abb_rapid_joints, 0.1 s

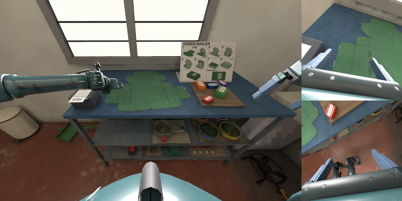R joints 13 107 3 110 115 -87 34, 370 -410 1030, 19 14 -97, -21 -96 -18, 110. L joints 100 46 -109 103 42 -60 82, 622 227 922, 78 9 -63, 11 -99 0, 110. Torso joints 309. Base. Head 0 40. Camera 114 0 1246, 77 0 -64, 0 -100 0
T_ROB_R: MoveAbsJ [12.8,106.6,3.5,110.4,115.0,-86.5,34.3], vmax, fine, tool0;
T_ROB_R: g_MoveTo 110.0;
T_ROB_L: MoveAbsJ [100.0,45.9,-108.8,102.8,41.9,-60.0,82.2], vmax, fine, tool0;
T_ROB_L: g_MoveTo 110.0;
Set_torso [308.9];
Set_base [0.0,0.0,0.0];
Set_head [0.0,40.1];

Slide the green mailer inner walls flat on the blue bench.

T_ROB_R: MoveAbsJ [22.0,99.9,-6.3,107.9,110.2,-84.6,34.9], vmax, fine, tool0;
T_ROB_L: MoveAbsJ [99.9,45.8,-108.8,102.7,41.8,-60.0,82.3], vmax, fine, tool0;
